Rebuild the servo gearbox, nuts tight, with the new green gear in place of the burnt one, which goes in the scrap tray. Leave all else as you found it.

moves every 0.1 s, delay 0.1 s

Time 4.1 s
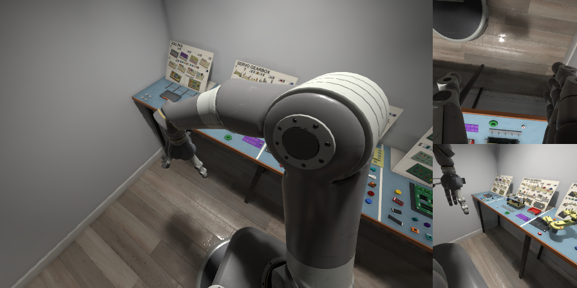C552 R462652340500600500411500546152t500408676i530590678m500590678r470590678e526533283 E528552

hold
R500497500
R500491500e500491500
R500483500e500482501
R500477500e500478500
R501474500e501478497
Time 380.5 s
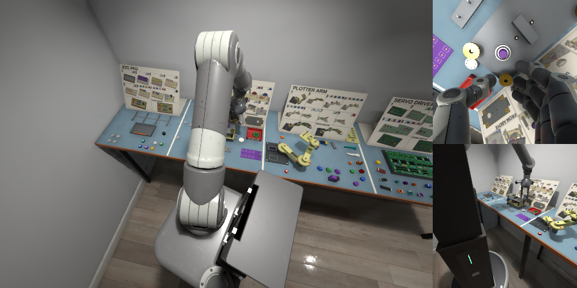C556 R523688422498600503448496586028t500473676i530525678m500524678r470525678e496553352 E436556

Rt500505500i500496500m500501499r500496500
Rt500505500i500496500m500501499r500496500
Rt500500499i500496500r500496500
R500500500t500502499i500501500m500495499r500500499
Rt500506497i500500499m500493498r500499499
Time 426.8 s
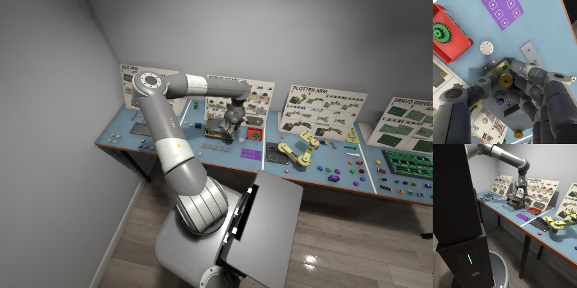C556 R520688405498600498423497437030t500475676i530520677m500528679r470520677e440586360 E436556

Rr500504501
hold
hold
R499499499500478500500
R498499498500456500500
R499500498500449500500
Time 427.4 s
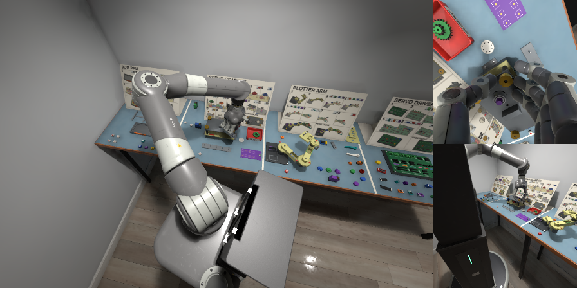C556 R520688404498600498432497427030t500473676i530525678m500526678r470525678e441584360 E436556

R500500500500449500500
R500500500500449500500
R500499500500449500500
R500499500500450500500
R500499500500449500500
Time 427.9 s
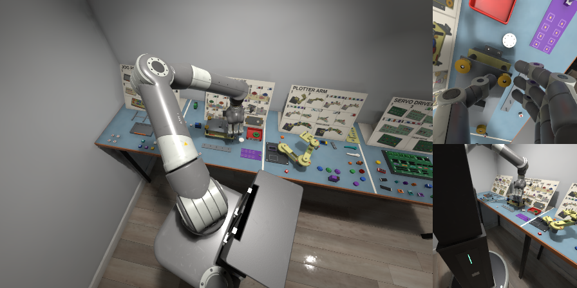C556 R519688404501600497524497403030t500473676i530525678m500526678r470525678e448570357 E436556

R500500500500449500500
R499500500500450500500
R500499499500450500500
R500499500500449499500
R499500500500449500500
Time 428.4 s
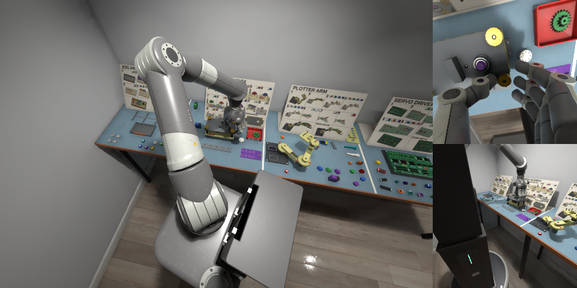C556 R519688404503600499594497466030t500473676i530525678m500526678r470525678e459558353 E436556

R498500499500453500500t500504500i500497500m500495500r500496500
R499499499500471500500i500496500r500495500
Rt500504500i500496500m500495500r500495500
Rt500504500i500496500m500494500r500495500
Rt500504500i500496500m500499499r500496500
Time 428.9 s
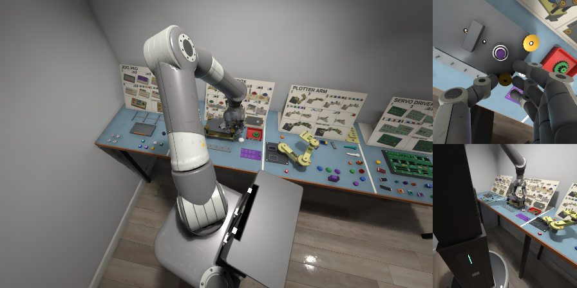C556 R519688404504600501595496531023t500476676i530522678m500523679r470521678e468551350 E436556

Rt500499500i500499500m500498499r500499500
Rt500503499m500496499r500499500
Rt500506497i500499499m500494498r500498498
R500500500500503500500t500509497i500497499m500493498r500496498
R499500500500522500500m500493498
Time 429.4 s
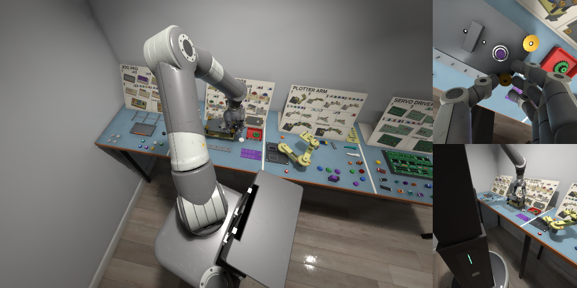C556 R519688404503600501595496530021t500478675i530519677m500522679r470517677e468551350 E436556

R500500501500541500500m500492498
R500500501500549500500
R501500501500551500500t500507498i500499500r500499500
R501500501500551500500m500491497
R501500501500551500500
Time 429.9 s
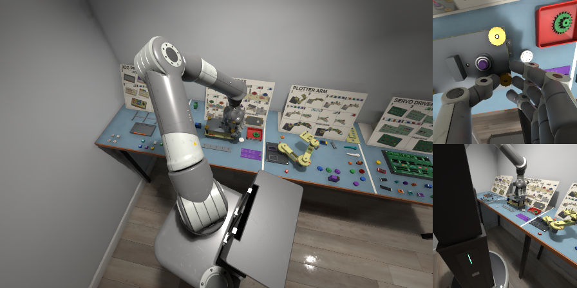C556 R519688404503600498587497451020t500479675i530516677m500522679r470514676e458559353 E436556

R501500501500551500500t500508497r500499500
R501500500500551500500
R501500500500551500500i500499499
R502500500500551500500m500490497
R502500500500551500500
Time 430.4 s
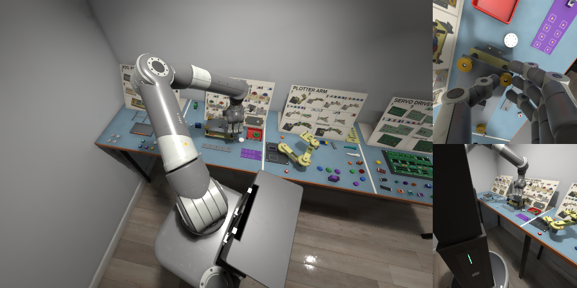C556 R519688405500600497507497400019t500480675i530515676m500522679r470513676e448571357 E436556

R502500499500551500500
R501500499500550500500
R501500499500547500500t500506498m500493498
R501500499500529500500t500502499m500497499
Rt500499500i500501500m500501500r500501500e497508501
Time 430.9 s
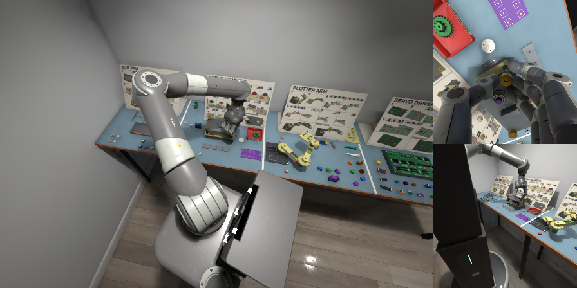C556 R520688405498600498425497434019t500480675i530515676m500523679r470513676e441584360 E436556

R500500499500501500500t500498500i500502500m500502500r500503500
Rt500496500i500504500m500503500r500504500
Rt500496500i500505500m500504500r500505500
Rt500496500m500502500
Ri500504501r500506501
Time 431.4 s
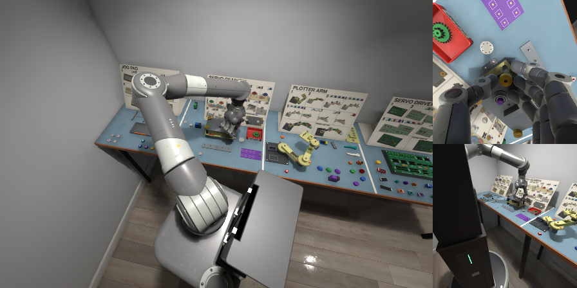C556 R520687404498600498423497437027t500476675i530519676m500527679r470517676e439586360 E436556

R500500500500496500500i500504501m500499499r500506501
R499500499500478500500t500498500i500504501
R498500499500459500500i500503501m500499499r500504501
R499500499500450500500t500499501i500502501
R500499500500449500500i500502501
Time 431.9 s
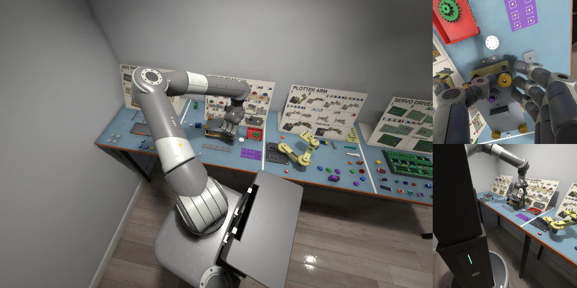C556 R519688404498600497456497410029t500473675i530524677m500526678r470524677e441581359 E436556

R500499500500449499500
R500500500500449499500
R500500499500449500500
R500499499499449500500
R499499500500449500500
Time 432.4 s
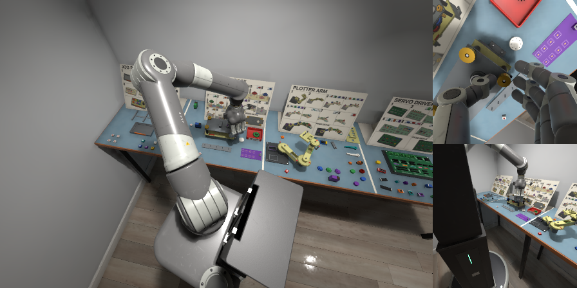C556 R519687404502600497551497414029t500473676i530525678m500526678r470525678e450568356 E436556

R499500500500450500500
R500500500500450500500
R500499500500449500500t500505500i500496500m500496500r500496500
R499499500500449500500t500506500m500495500
R498500499500453500500i500495500r500496500
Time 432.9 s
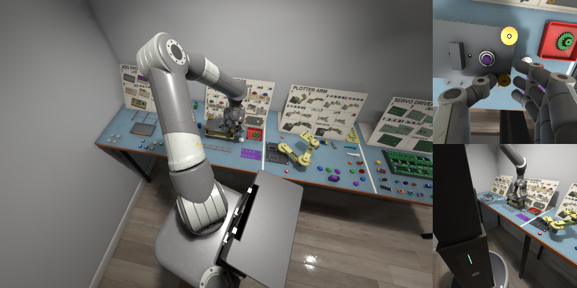C556 R519687404503600500600497496026t500475676i530524678m500524678r470524678e461556352 E436556

R499500499500472500500t500506500i500495500m500495500r500496500
R499499500500491500500t500500499i500496500m500499500r500496500
Rt500502499i500501500r500501500
R500500500t500505498i500500499m500497499r500500499
R500500500500504500500t500509497i500498499m500494498r500498499
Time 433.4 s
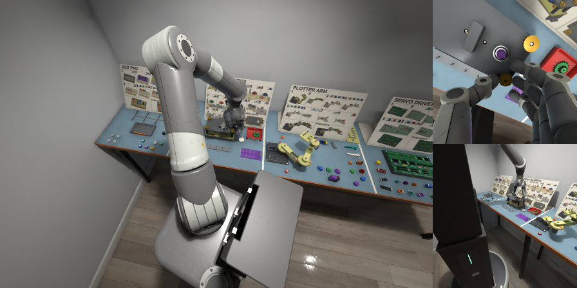C556 R519687404504600501595496531022t500478676i530519678m500523679r470520678e467551350 E436556

R500500500500522500500t500510497i500496499m500493498r500496499
R500500501500541500500
R500500501500550500500t500509497m500492498
R501500501500552500500
R502500501500551500500i500499500m500491497r500499500
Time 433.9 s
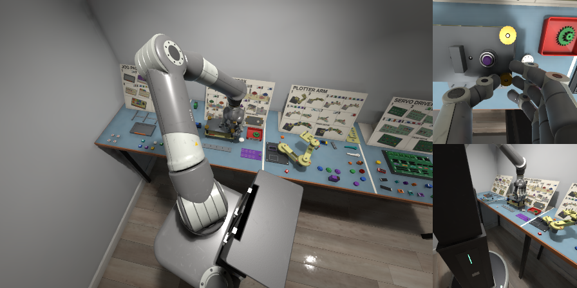C556 R519687404503600499595497469019t500480676i530516677m500523679r470516677e460557352 E436556

R502500501500551500500
R502500500500551500500
R502500500500551500500
R502500500500551499500
R502500499500550500500
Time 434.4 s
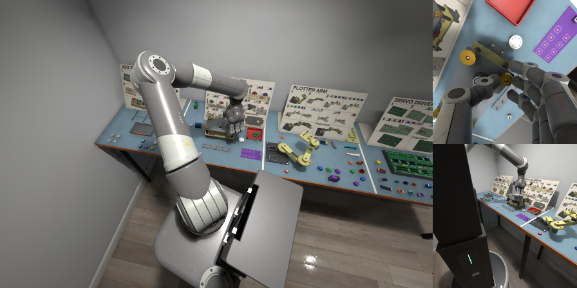C556 R519687405501600497526497403019t500480676i530515677m500523679r470515677e449569356 E436556

R501500499500551500500
R502501499500551500500
R501501498500551500500
R501500498500547500500t500506498m500493498
R501500499500529500500t500502499m500498499
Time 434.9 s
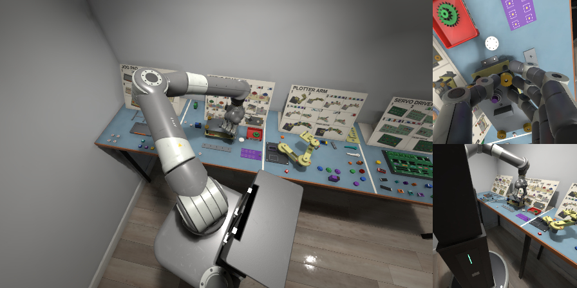C556 R520687405498600498435497424019t500480676i530515677m500523679r470515677e441583359 E436556

Rt500499500i500501500m500501500r500501500
R500500499500501501500t500498500i500503500m500502500r500503500
Rt500496500i500504500m500503500r500504500
Rt500496500i500505500m500504500r500505500
Rt500494500i500506501m500503500r500506501
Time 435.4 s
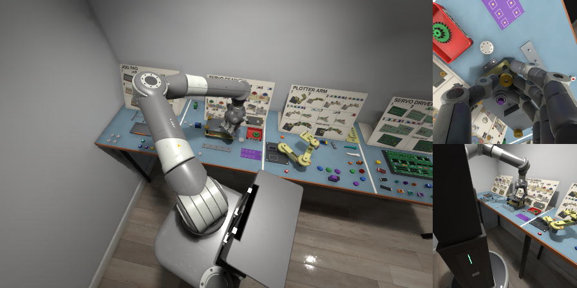C556 R520687405497600498423497437025t500478676i530518677m500526679r470518677e440586360 E436556

Ri500506501m500499499r500505501
Rt500497500r500504501
Ri500503501
R500500500500496500500m500499500
R499500499500478500500r500501500
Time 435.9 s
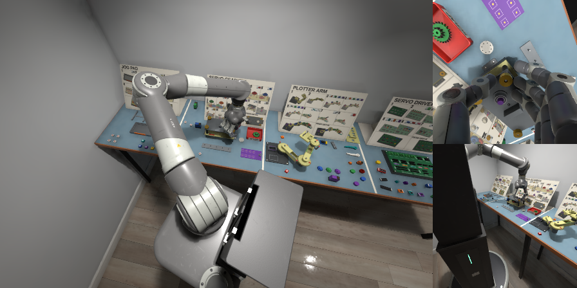C556 R520687405497600498423497436030t500473676i530524678m500526678r470524678e440586360 E436556

R498500498500459500500
R499500498500451499500
R500500500500449499500
R500500500500449500500
R500499500500449500500
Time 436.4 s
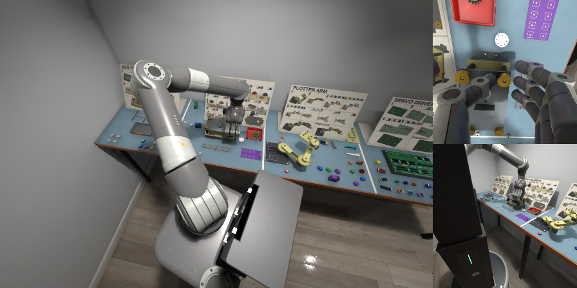C556 R519688404500600497494497400030t500473676i530525678m500526678r470525678e444576358 E436556

R500499500500449500500
R499499499500449500500
R499500500500449500500
R500500500500450499500
R500499500500450499500
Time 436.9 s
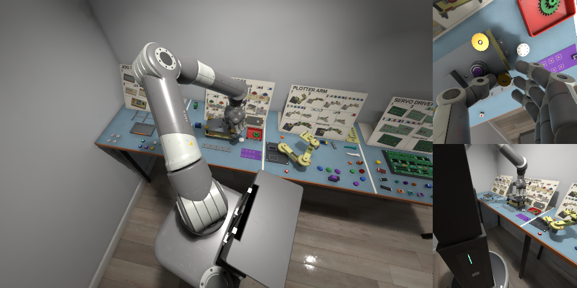C556 R519688404503600498580497441029t500473676i530525678m500526678r470525678e454563355 E436556

R499499500500449500500
R499500499500449500500
R499500499500453500500t500504500i500495500m500496500r500497500
R499499500500471500500m500495500r500496500
Rt500504500i500495500m500495500
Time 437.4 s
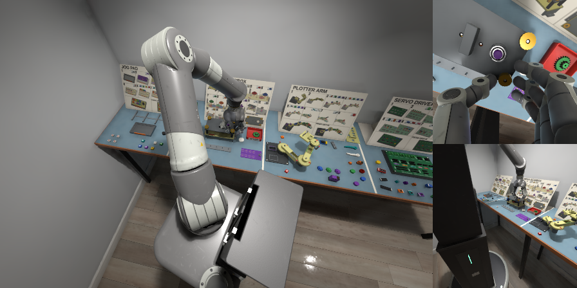C556 R519688404504600501596496528026t500474676i530523678m500524678r470524678e466552350 E436556

R499500500t500504500i500495500m500495500r500496500
Rt500504500m500500499r500496500
Rt500499500m500500499r500496500
Rt500502499i500499499m500497499r500501500
Rt500505498i500498499m500494499r500500499
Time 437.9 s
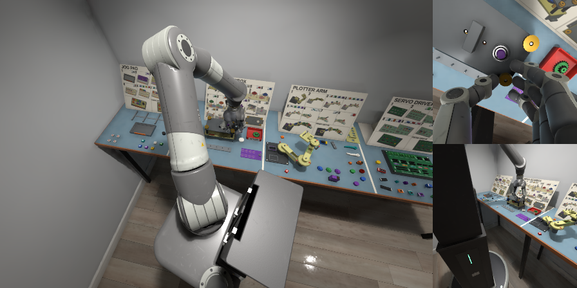C556 R519687404504600501595496530023t500477676i530517678m500523678r470518678e467551350 E436556

Rt500509497i500496498m500492498r500498499
hold
R500500500500503500500
R500500500500521500500m500492498
R500500501500541500500i500499500r500499500
R500500501500550500500t500508498
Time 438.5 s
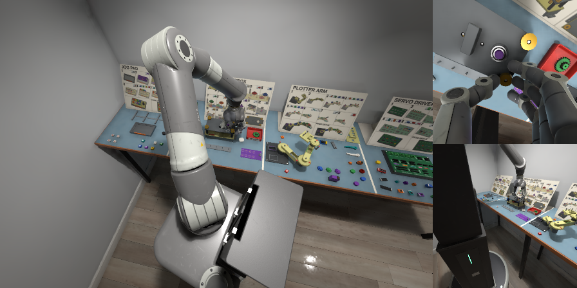C556 R518687404504600501599496517020t500479675i530513676m500522678r470516677e465552350 E436556

R501500501500551500500
R501501501500551500500i500499500m500491498
R501501501500551500500r500499500
R501500500500551500500t500508497
R502501500500551500500i500499500m500490497
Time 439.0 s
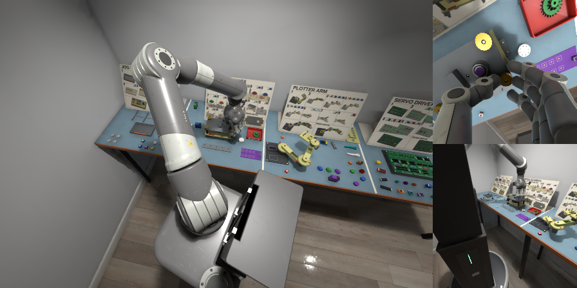C556 R519687405503600498569496428019t500480675i530512676m500523679r470516677e452564355 E436556

R502501500500551500500r500499500
R501500499500551500500
R501501499500551500500
R501501499500551500500
R501501499500551500500
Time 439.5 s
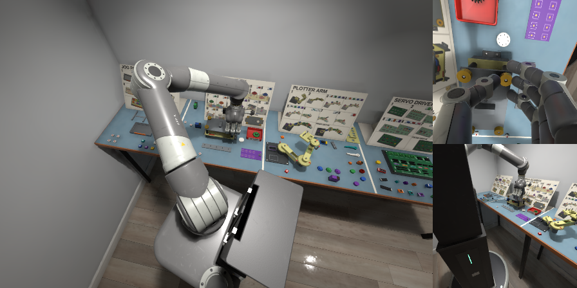C556 R519687405500600497477497403019t500480675i530511676m500523679r470514677e444577358 E436556

R501501499500547500500t500506498m500492498
R500501499500529500500t500502499m500497499
Rt500499500i500501500m500501500r500501500
Rt500498500i500503500m500502500r500503500
Rt500497500i500504500m500503500r500504500
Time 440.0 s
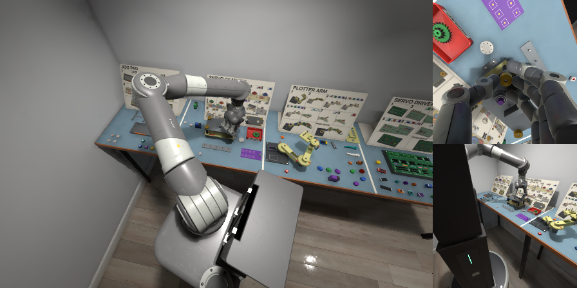C556 R520688405498600498423497437021t500479675i530511676m500523679r470514677e439587360 E436556

Rt500496500i500505500m500504500r500505500
Rt500494500i500510501r500507501
Rm500500499r500507501
Rt500497500i500507501
Ri500504501
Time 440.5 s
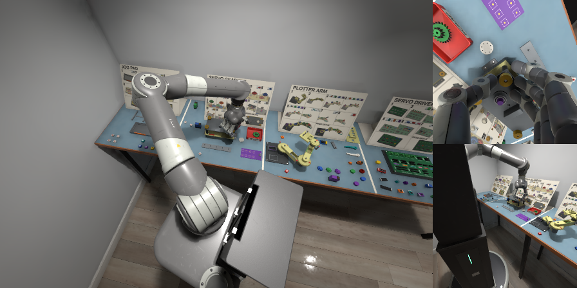C556 R519688405498600498423497436030t500474676i530521677m500527679r470522677e440587360 E436556

Rm500499500
hold
hold
R499499499500478500500
R499499498500456500500
R499500498500450500500
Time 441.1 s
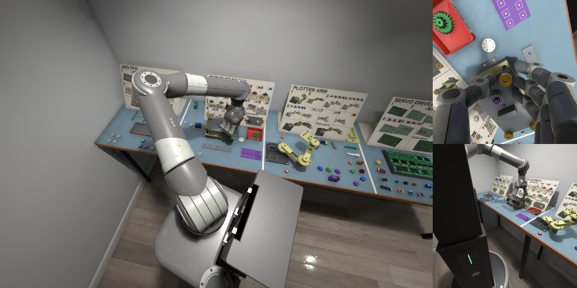C556 R519688404498600497440497420030t500472676i530525678m500525678r470524678e440584360 E436556

R500500500500450500500
R500500500500449500500
R500500500500449500500
R500499500500449500500
R500499500500449500500e513480494
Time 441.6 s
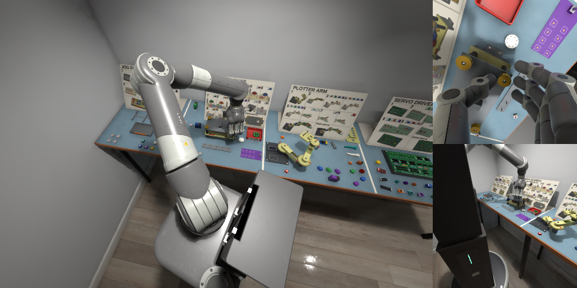C556 R519688404501600497533497406029t500473675i530525678m500525678r470525678e448571357 E436556

R499500500500449500500
R499500500500449500500
R500500499500450500500
R500499499500450499500
R499499500500449499500
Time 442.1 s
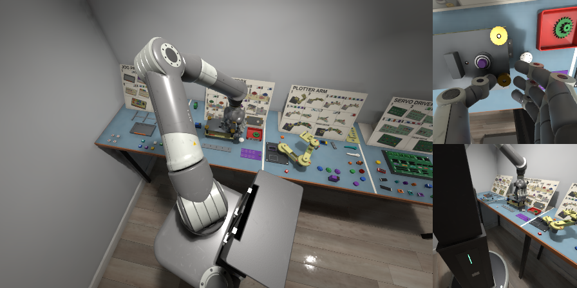C556 R519688404503600499597497476029t500473675i530525678m500525678r470525678e457559353 E436556

R498500500500453500500t500503500i500496500m500496500r500497500
R499500499500471501500t500504500m500495500r500496500
Ri500495500m500495500
Rt500504500i500495500m500494499r500496500
Rt500504500i500495500m500499499r500496500
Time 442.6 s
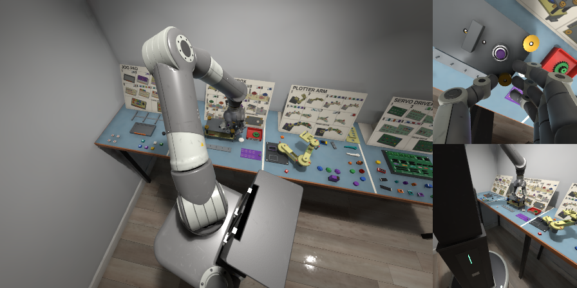C556 R519688404503600501595497531023t500476675i530520678m500522679r470521678e466552350 E436556

Ri500497500
Rt500501500i500500499m500497499r500501500
Rt500504498i500499499m500494498r500500499
Rt500507497i500498499m500492498r500498499
Rt500508497i500497499
R500500500500503499500m500492498
R500500501500522500500
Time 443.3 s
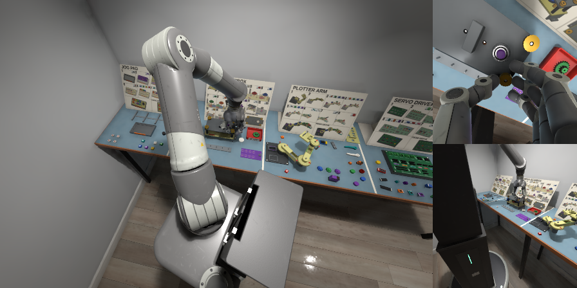C556 R519688404503600501595497530020t500479675i530516677m500522678r470517677e466552350 E436556

R500500501500541500500i500499500r500499500
R500500501500549500500m500491498
R500500501500551500500
R501500501500551500500t500507498i500499500r500499500
R501500501500551500500
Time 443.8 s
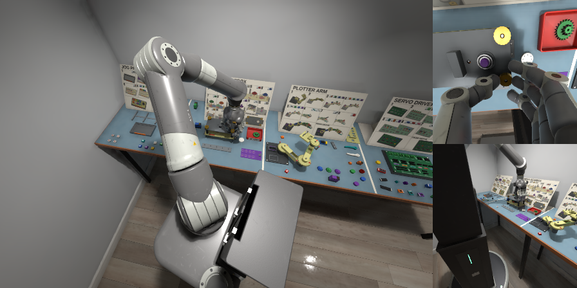C556 R519688404503600499591497460020t500479675i530514676m500522679r470516677e456560353 E436556

R501500500500551500500
R501500500500551500500i500499500m500490497r500499500
R502500500500551500500
R501501500500551500500
R501501500500551500500
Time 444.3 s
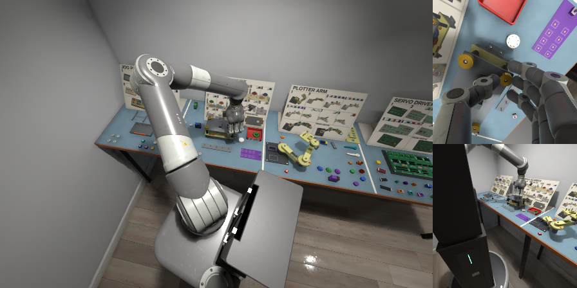C556 R519688405501600497516497401019t500480675i530513676m500522679r470515677e446573357 E436556

R501500499500550500500
R501500499500550500500
R501501499500547500500t500506498m500492498
R501501500500529500500t500502499m500497499
R500500500500510500500t500499500i500501500m500501500r500501500
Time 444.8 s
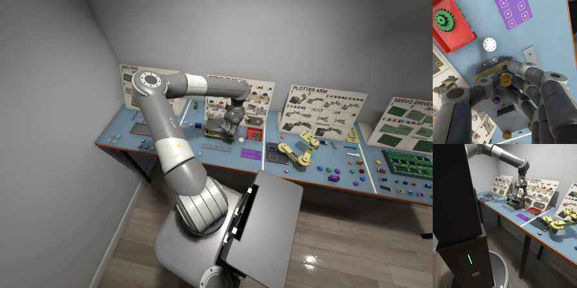C556 R520688405498600498429497430019t500480675i530513676m500522679r470514677e440586360 E436556

Rt500498500i500503500m500502500r500503500
Rt500496500i500504500m500503500r500504500
Rt500495500i500505500m500504500r500505500
Rt500495500i500508501m500502499r500507501
Ri500508501m500500499r500506501
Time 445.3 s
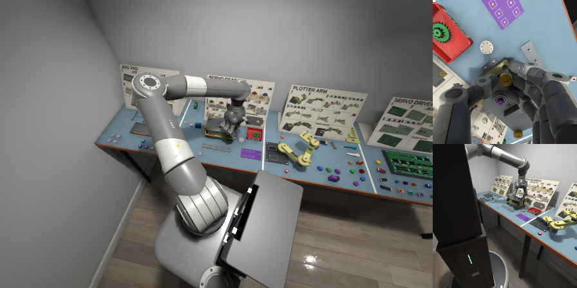C556 R519688405498600498423497437026t500476675i530516676m500526679r470518677e439588360 E436556

R500500499500496500500r500505501
R500500499500478500500i500504501
R499500499500459500500t500500501
R499499499500450500500m500499500
R499499499500449500500
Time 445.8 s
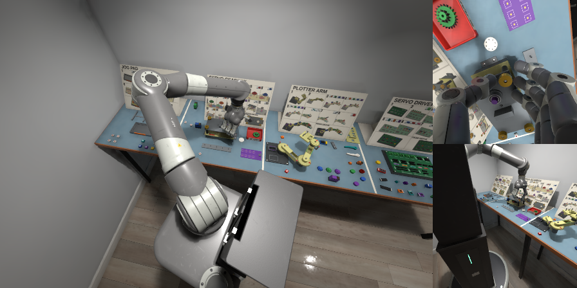C556 R519688404499600497448497415030t500473675i530524678m500526678r470524678e441583360 E436556

R499500500500449500500
R500500500500449500500
R500500500500449500500
R500500499500449499500t500499500
R499500500500449499500
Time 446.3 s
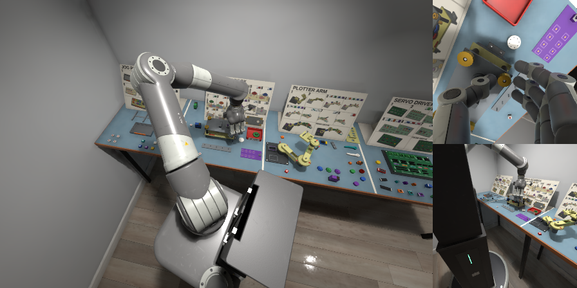C556 R519688404501600497543497410029t500473676i530525678m500525678r470525678e449569356 E436556

R499500500499450500500
R500500500499450500500
R500500500500449500500t500504500i500496500m500496500r500497500
R499500499500449500500t500505500m500495500r500496500
R498500499500453500500t500505500i500495500m500495500
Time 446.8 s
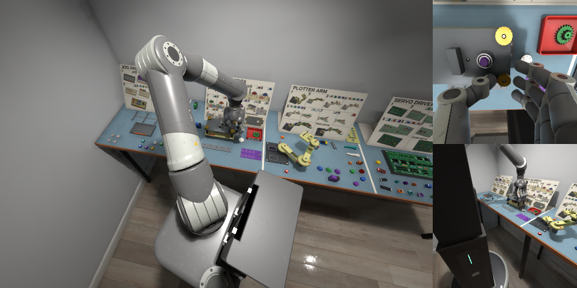C556 R519688404503600500599497486028t500473676i530524678m500525678r470524678e460557352 E436556

R499500499500471500500t500505500i500495500m500495500r500496500
Rt500499500i500495500m500499499r500496500
R499500500t500499500
Rt500503499i500500499m500496499r500501500
R500500500500504500500t500507498i500499499m500494499r500500499
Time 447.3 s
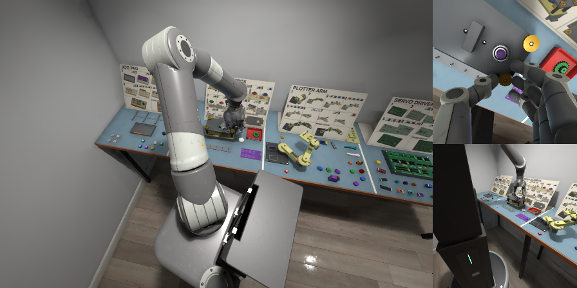C556 R519688404503600501595496531023t500477676i530517678m500523678r470518678e467552350 E436556

R500500500500522500500t500511497i500498499m500492498r500498499
R499500501500541500500
R500500501500550500500t500509497m500492498
R501500501500551500500i500498500m500491498r500498500
R501500501500551500500t500508497m500490497
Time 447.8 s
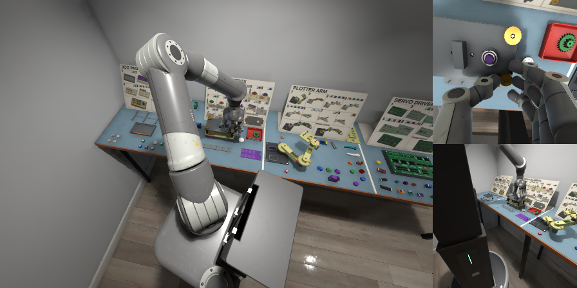C556 R519688404503600499598497478019t500480676i530515677m500523679r470517677e459557353 E436556

R501500501500551500500
R502500501500551500500
R502500500500551500500
R502500500500551500500
R501500500500551500500
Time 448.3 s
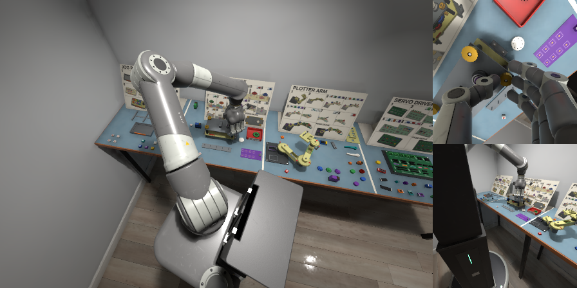C556 R519688405501600497536497407019t500480676i530514677m500522679r470515677e448570357 E436556

R502501499500551500500
R501501499500551500500
R501500499500551500500
R501500499500547500500t500506498m500492498
R501500499500528500500t500502499m500497499
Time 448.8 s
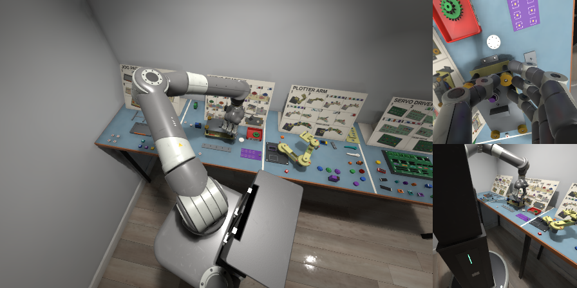C556 R519688405498600498441497419019t500480675i530514677m500522679r470515677e441583360 E436556

R500500499500509500500t500499500i500501500m500501500r500501500
Rt500498500i500503500m500502500r500503500
Rt500497500i500504500m500503500r500504500
Rt500496500i500505500m500504500r500505500
Rt500494500i500508501m500503500r500506501
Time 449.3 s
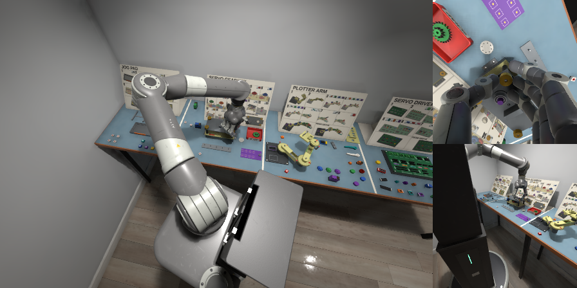C556 R519688405498600498423497436023t500478676i530516677m500525679r470517677e439587360 E436556

Rt500496500i500507501m500500499r500506501
Ri500506501
hold
R500500500500497500500e500502501
R499500499500479500500
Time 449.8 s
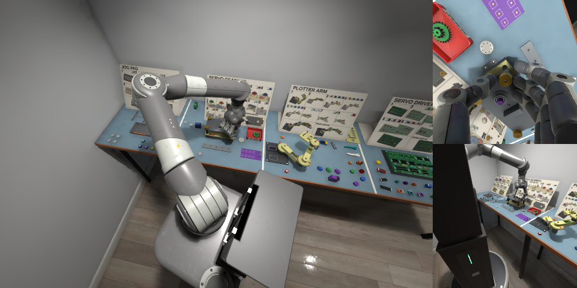C556 R519688404498600498423497436029t500473676i530524678m500526678r470524678e439587360 E436556

R499500499500459500500
R499500499500450500500
R500500499500448500500
R499500500500449500500
R500500500500450499500
